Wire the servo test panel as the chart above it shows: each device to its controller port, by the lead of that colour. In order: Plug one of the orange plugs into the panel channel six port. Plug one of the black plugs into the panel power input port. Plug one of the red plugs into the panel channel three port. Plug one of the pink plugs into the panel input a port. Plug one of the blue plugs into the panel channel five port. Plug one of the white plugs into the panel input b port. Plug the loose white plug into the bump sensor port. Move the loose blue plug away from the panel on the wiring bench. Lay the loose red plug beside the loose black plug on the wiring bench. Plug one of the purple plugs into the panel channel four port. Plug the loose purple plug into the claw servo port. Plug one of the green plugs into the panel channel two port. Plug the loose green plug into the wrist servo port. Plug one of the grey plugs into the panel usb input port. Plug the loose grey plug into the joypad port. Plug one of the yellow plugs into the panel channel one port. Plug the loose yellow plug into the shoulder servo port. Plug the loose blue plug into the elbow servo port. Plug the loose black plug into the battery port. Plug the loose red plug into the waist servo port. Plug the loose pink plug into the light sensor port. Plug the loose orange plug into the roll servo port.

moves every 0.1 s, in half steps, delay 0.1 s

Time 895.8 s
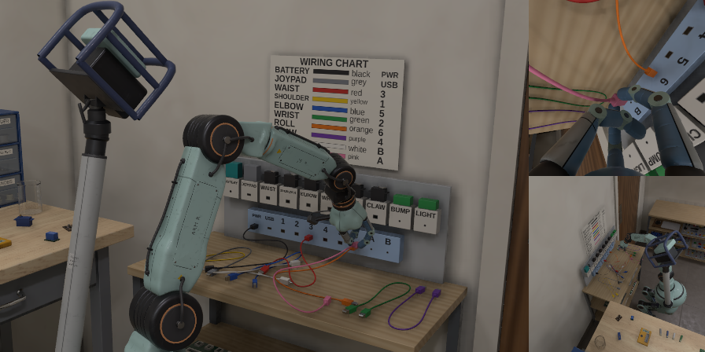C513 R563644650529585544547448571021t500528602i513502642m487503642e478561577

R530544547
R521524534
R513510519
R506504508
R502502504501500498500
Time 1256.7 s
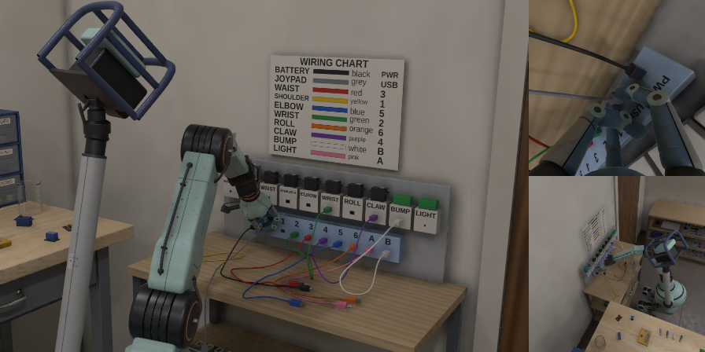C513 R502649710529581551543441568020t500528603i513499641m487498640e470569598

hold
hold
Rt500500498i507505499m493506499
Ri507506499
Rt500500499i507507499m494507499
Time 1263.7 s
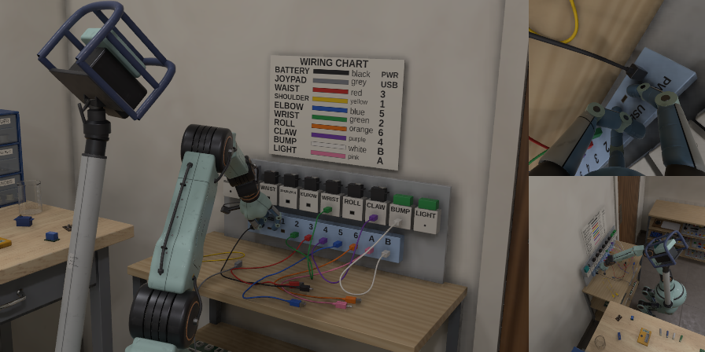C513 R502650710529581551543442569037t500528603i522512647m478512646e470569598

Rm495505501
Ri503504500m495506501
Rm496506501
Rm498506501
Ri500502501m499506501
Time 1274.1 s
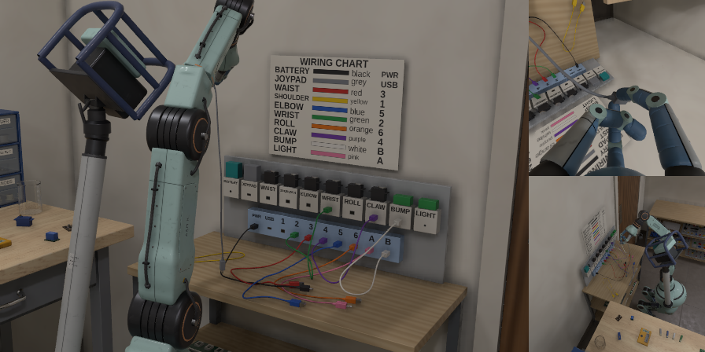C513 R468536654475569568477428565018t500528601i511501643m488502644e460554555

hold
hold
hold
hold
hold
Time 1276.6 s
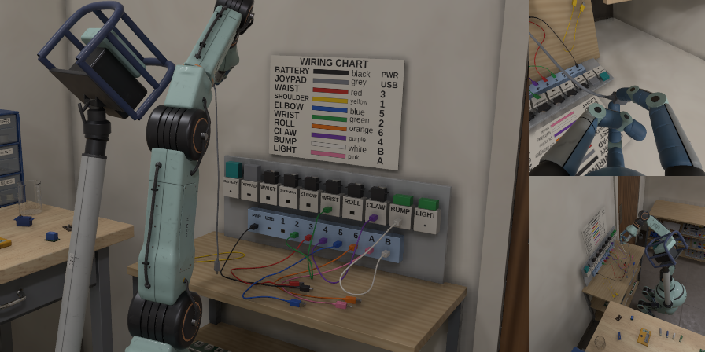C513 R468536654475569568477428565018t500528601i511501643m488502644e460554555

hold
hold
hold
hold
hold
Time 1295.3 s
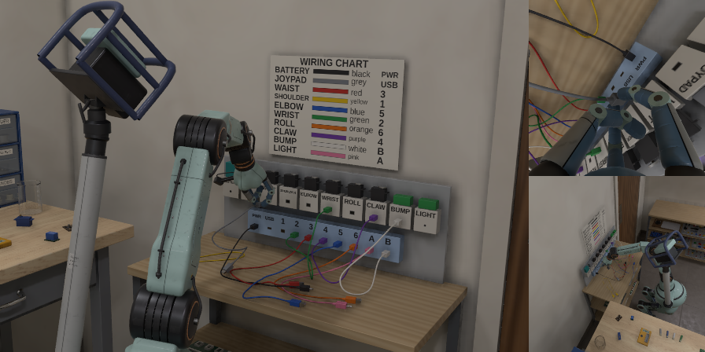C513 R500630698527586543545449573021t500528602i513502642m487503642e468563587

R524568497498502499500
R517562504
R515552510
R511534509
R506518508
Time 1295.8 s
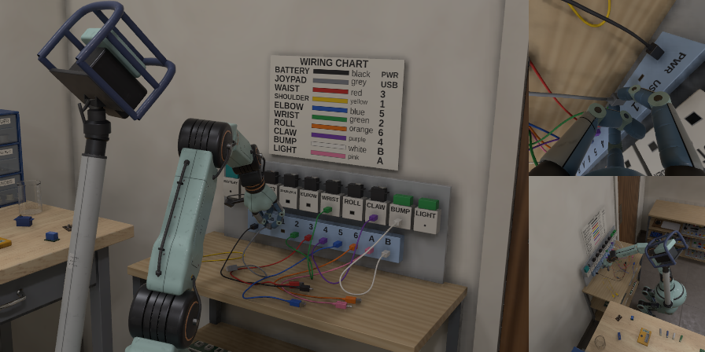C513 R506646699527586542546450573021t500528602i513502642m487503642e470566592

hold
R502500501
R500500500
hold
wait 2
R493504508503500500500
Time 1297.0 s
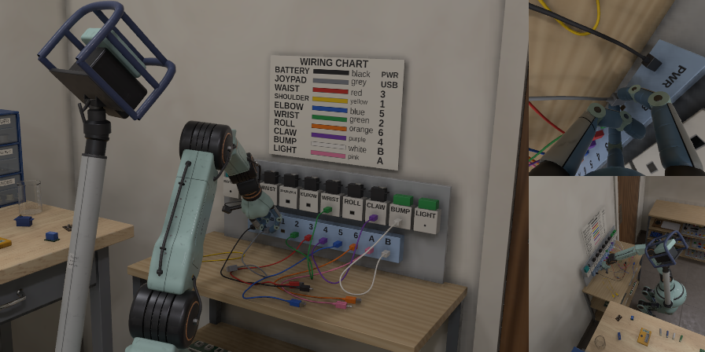C513 R503649705531583547544444570021t500528602i513502642m487503642e469567595

R494506519507500498500
R503502515
R507500514
R510500513
R508500512
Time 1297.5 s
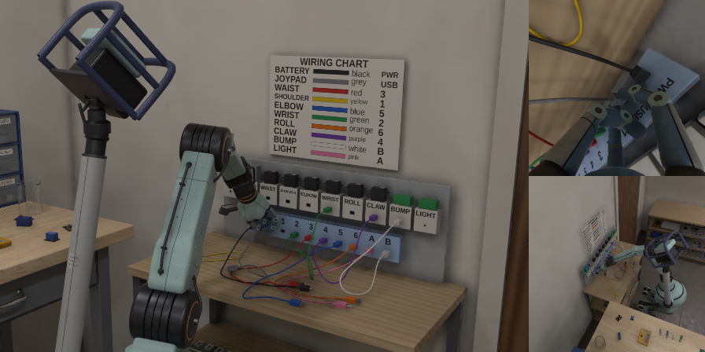C513 R502650709532581550544441568021t500528602i513502642m487503642e469569598

R508500512
hold
hold
hold
hold
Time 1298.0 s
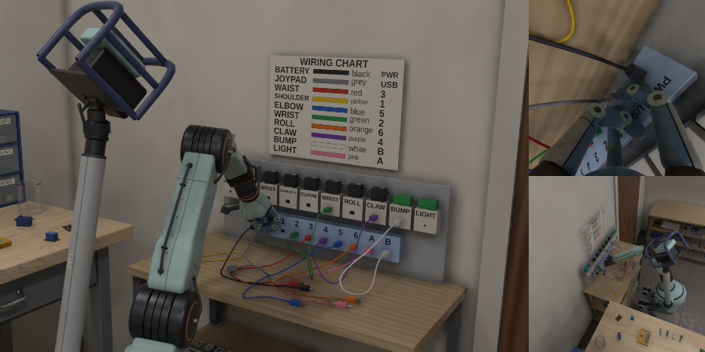C513 R503650711532580550544441568020t500528602i513500641m487500641e470570599

hold
hold
hold
R506502505503500505500
R506502505505500507500
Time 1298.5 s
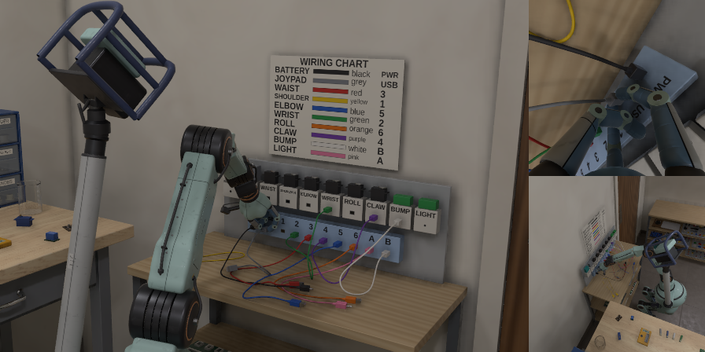C513 R502650711531580550544441567020t500528602i512500641m486500641e470570599

R505502507498500496500
R503502508492500485500
R503504508498500493500
R506504508508500507500
R506502508506500505500
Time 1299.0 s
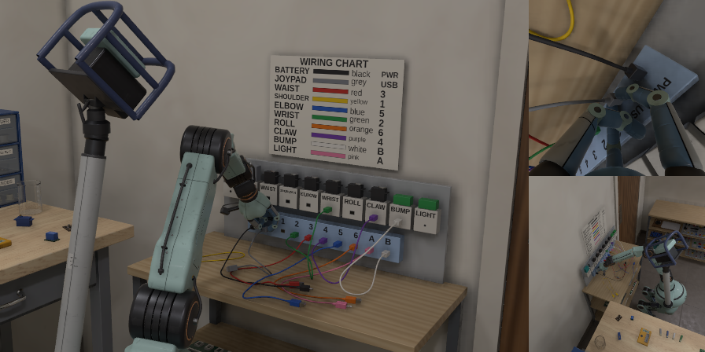C513 R503650711533580550543440567020t500528602i512498640m486499641e470570599

R506504508501500498500
R502504504497500497500
R498502499
R498502496499500502500
R498502496
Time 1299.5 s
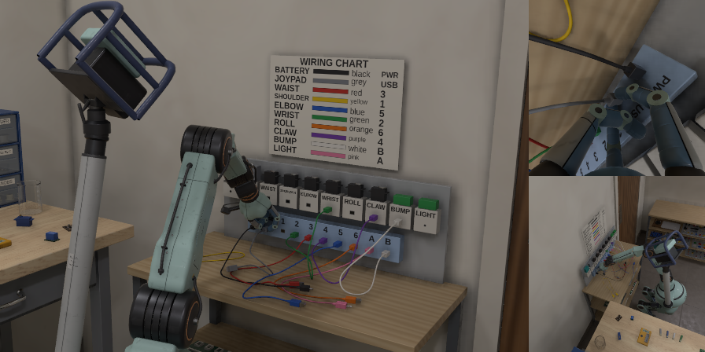C513 R503650711533580551543440567020t500528602i512498641m486500641e469570599

hold
hold
hold
Ri508505498m492505498
hold
Rt500500498
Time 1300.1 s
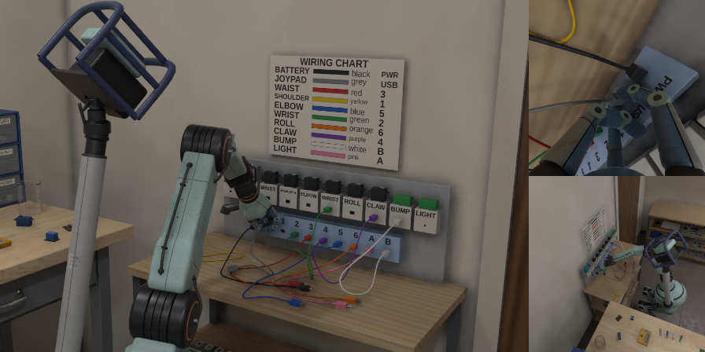C513 R502650710532580550544440567023t500528602i514502640m485503641e469569599

Ri509505499m491505499
Ri505506504m496505504
Ri500504504m501503504
Ri495502503m506501503
Rt500500501i496501503m504501503
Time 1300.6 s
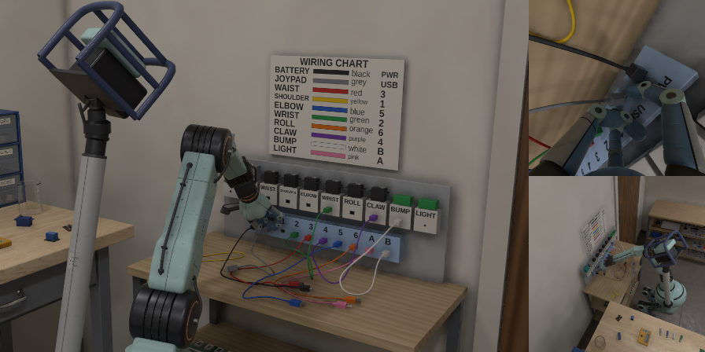C513 R503650710532580550544440567036t500528600i523510643m477510643e469569599

Rt500500502i498502503m502501503
Ri500502503
Ri500501502
hold
R498500499i500501502
R492500488497500500500i501502502
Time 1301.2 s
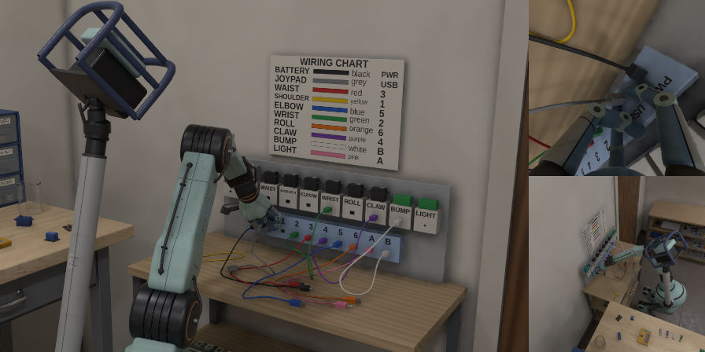C513 R502650710532580550544440567033t500528602i520511647m480511646e469569598

R486500477496498502500i500501501
R485500471492498506500i500500499
R488502474488496511500
R492502485492496509500
hold
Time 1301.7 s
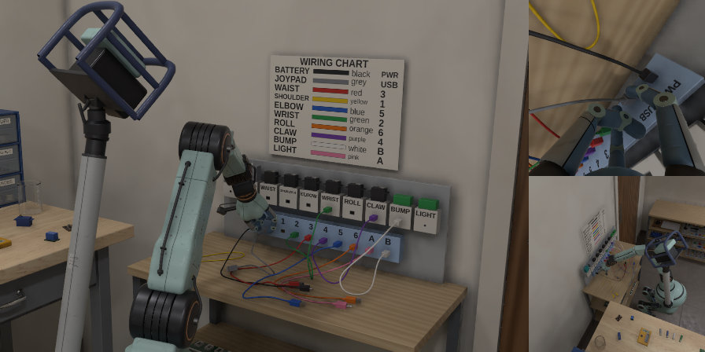C513 R499650704527585546545447572033t500528602i520512647m480511646e469567595

hold
hold
Ri491495500m509495500
hold
Ri491495500
hold
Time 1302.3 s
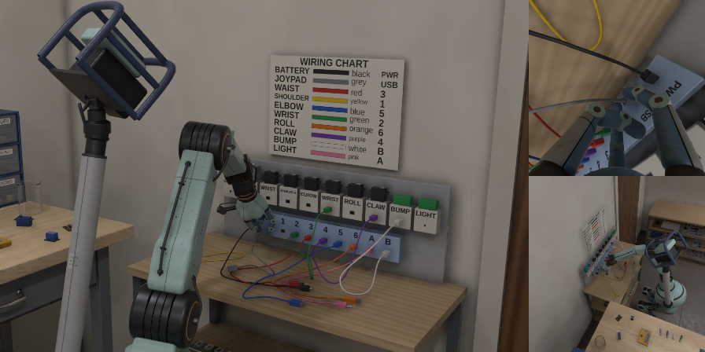C513 R499650704526585546545447572022t500528602i512508647m488507647e469567595

Ri498498500m502499500
hold
hold
hold
Rt500500499
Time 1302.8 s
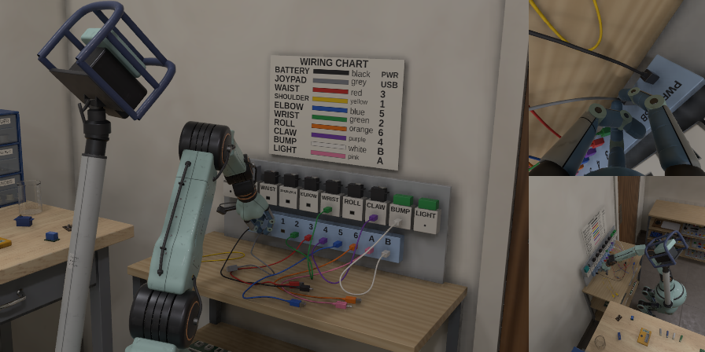C513 R499650704526585546545447572019t500528601i510506647m489506647e469567595

Rt500500498
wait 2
R502500504t500500501
R503500508
R506500511t500500502
R506500511
R507498514i499505501m501504501
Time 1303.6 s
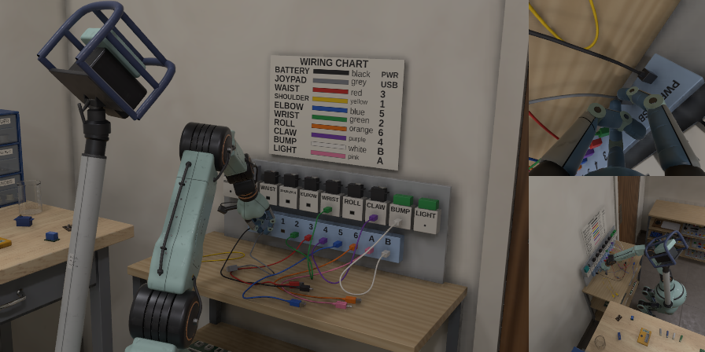C513 R500650705526585545545448572017t500528602i510502646m489502646e469568597

R510496516500500500500i499509501m502508502
R511496518t500500499i499515502m502514503
R511498520t500500498i500518503m500517504
R510500516i502519503m498519503
R510500516
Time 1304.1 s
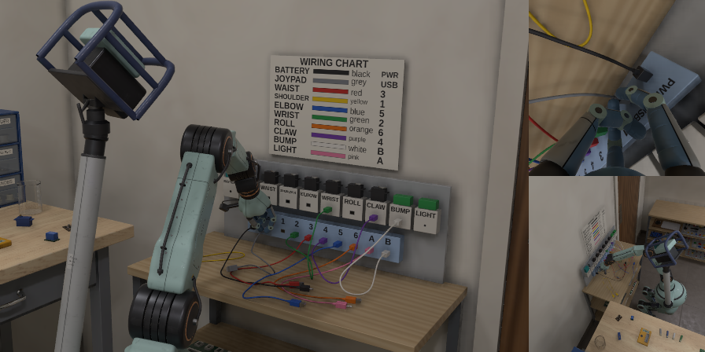C513 R501649707526586544546449573017t500528601i511501645m490500645e470570599

R510502516
R508504515
R503504505
R497502495
R494498489501500498500
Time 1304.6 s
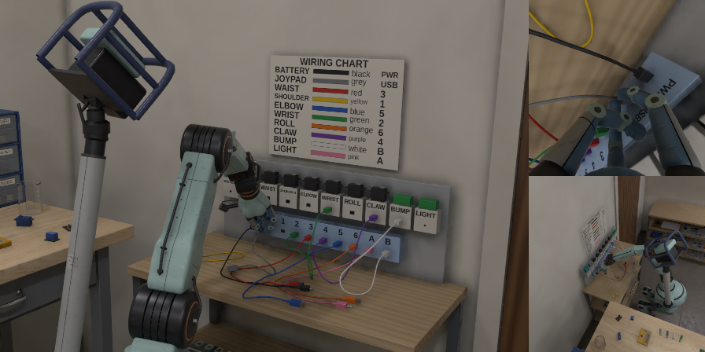C513 R500650706526586545546448573019t500528601i511507646m490506646e470569597

R493494486t500500502i499499501m500500501
R495496490t500499500i498494500m500495500
Rt500500499i497487499m500488499
Ri498495499m500495499
Ri500500499m500500499
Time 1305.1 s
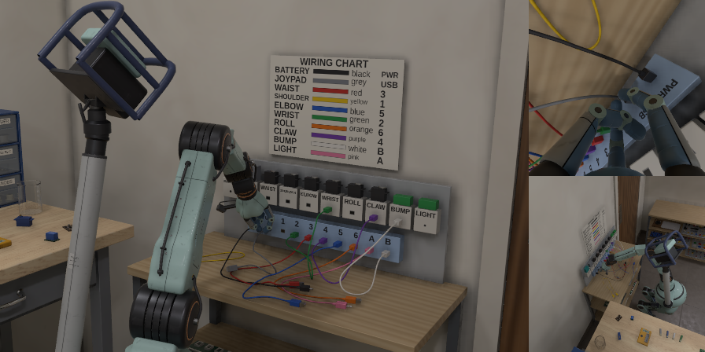C513 R499649704526585545545448572017t500528600i509502647m489503647e469567595

Rt500500501i507507499m493507499
hold
Rt500500502i508506500m491506500
Ri510506501m491506501
hold
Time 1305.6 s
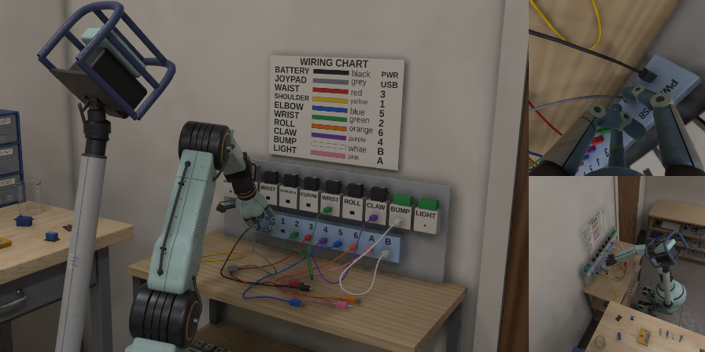C513 R499649704526585545545448572031t500528602i518510646m481510646e469567595

hold
hold
hold
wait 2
R498492496
R494482489
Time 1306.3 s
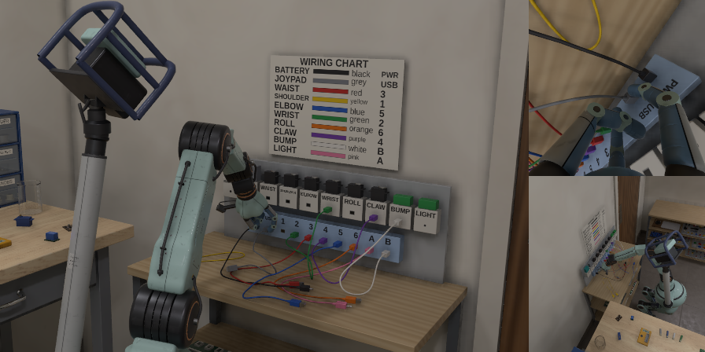C513 R499649704526585545545448572038t500528602i523513647m477513647e469567594

R487470478500498500500
R482462469499496502500
R475460455497486500500
R470464445497474500500
R465470436495464503500
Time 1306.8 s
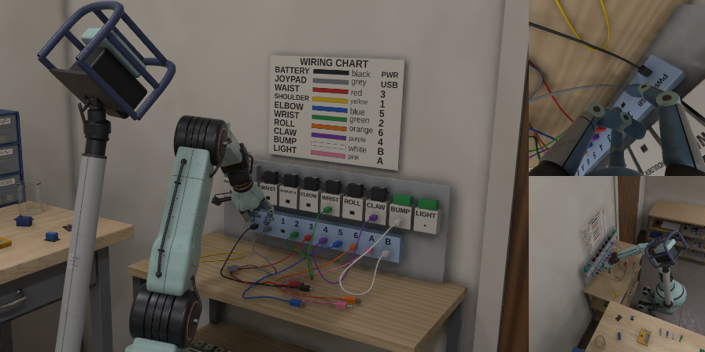C513 R494640695523586546539448576039t500528602i523513647m477513647e467560582

R465480427493456502500
R469494429493454502500
R474510435493452502500
R480524441494450500500
R485532444494452500500
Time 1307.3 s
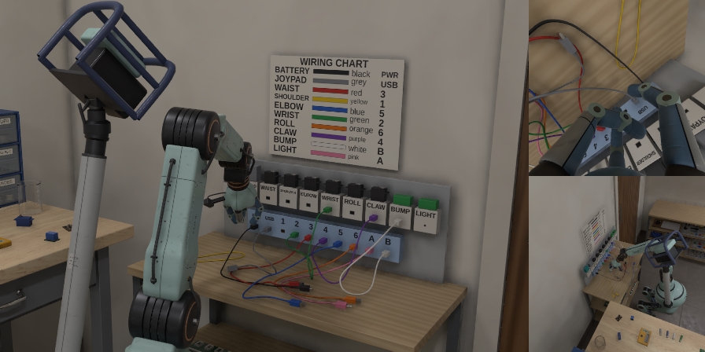C513 R485638676503588547505453588039t500528602i523513647m477513647e464556566

R486536449494454500500
R488532455494458500500
R490526465496466499500
R494516479497478500500
R496508489497490500500
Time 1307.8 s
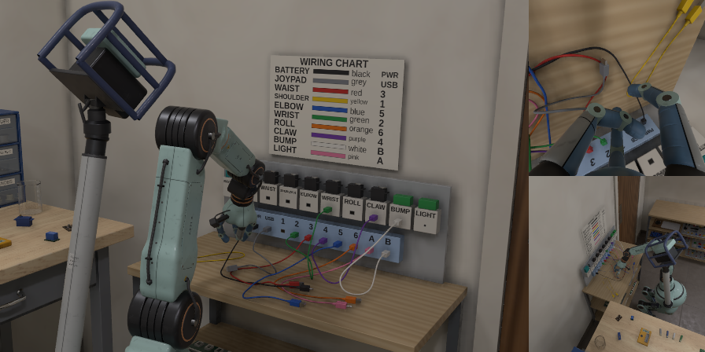C513 R482646664486590542472456585038t500528602i523513647m477513647e463555564

hold
R501502498500498500500
R500500500
R500500500
hold
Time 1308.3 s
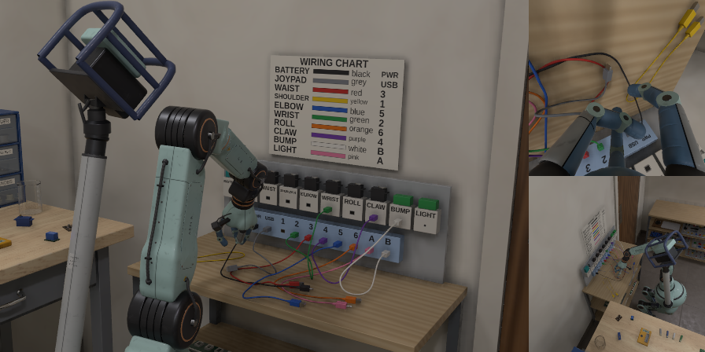C513 R481647663485590541469456585038t500528602i523513647m477513647e463555564

hold
R502500501500488500500
R503500503502474501500
R505502504502460501500
R507502504502448501500
R509502505502444501500
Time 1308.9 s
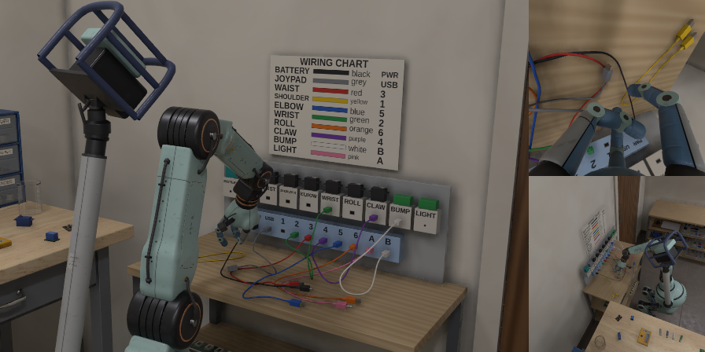C513 R482647664477590538455456577039t500528602i523513647m477513647e464556568

R508502507503444503500
R506502508503442503500
R506502508502442501500
R506502508502442501500
R503502508502442504500
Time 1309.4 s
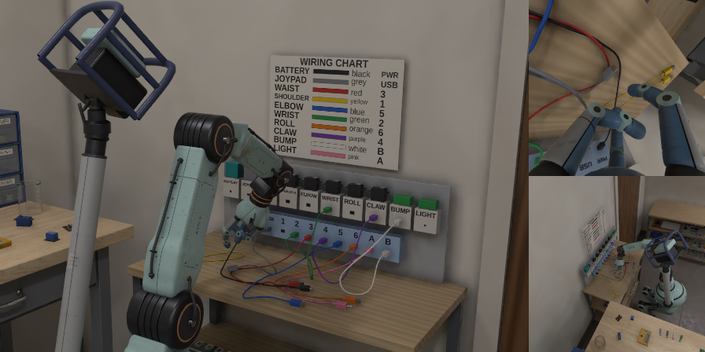C513 R483648665458589519419454537039t500528602i523513647m477513647e472562583

R503502508502444504500
R502504510500442503500
R501504508500442503500
R501504508500444503500
R501502508499444502500
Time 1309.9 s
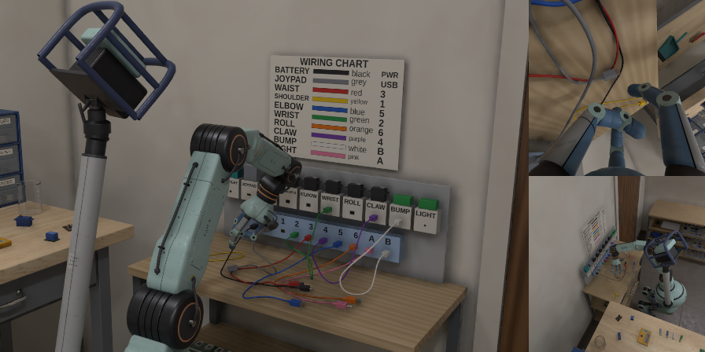C513 R484648666452587494413451490038t500528602i523513647m477513647e478570597

R498504509499444502500
R496510507499444502500
R495514506499444502500
R496514507500456500500
R496512505500470500500
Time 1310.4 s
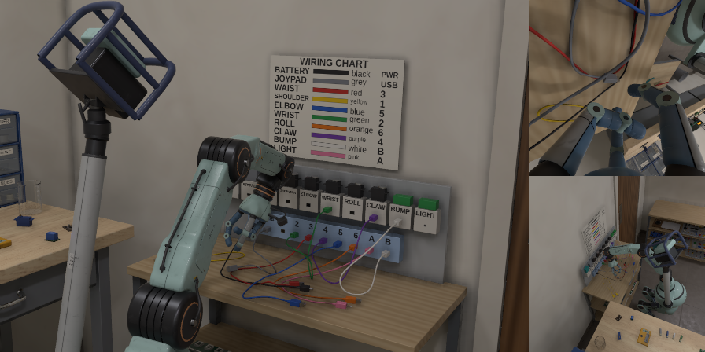C513 R484650668459587471429450451039t500528602i523513647m477513647e479578607

R497506500502482501500
R500502500
R500500500500500500500
R500500500
Ri495497500m505497500
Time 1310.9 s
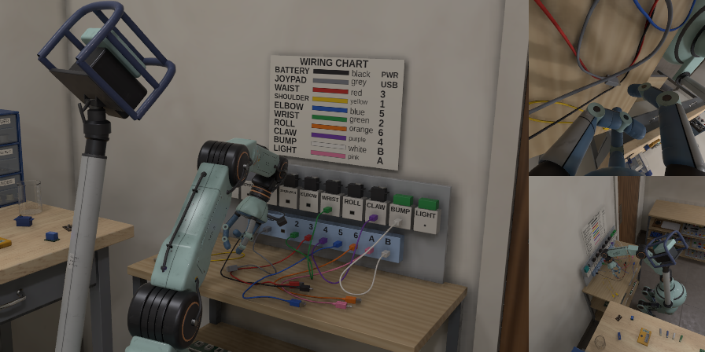C513 R483652668464587466437450441039t500528602i523513647m477513647e478580609

hold
hold
Ri498499500
hold
hold
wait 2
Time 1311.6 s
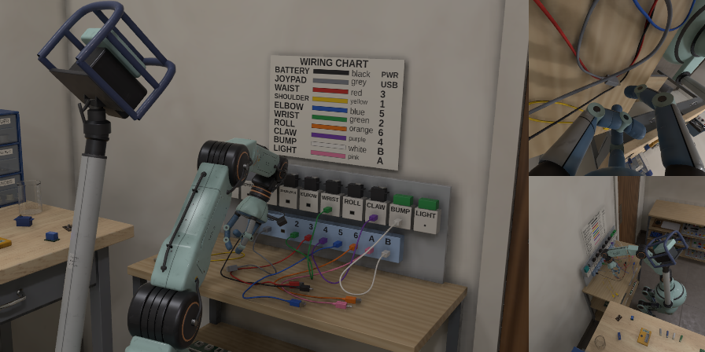C513 R483652668464587466437450441031t500528602i519510647m482511647e478580609

hold
hold
R500510500
R500520500
R497528500
R497534500
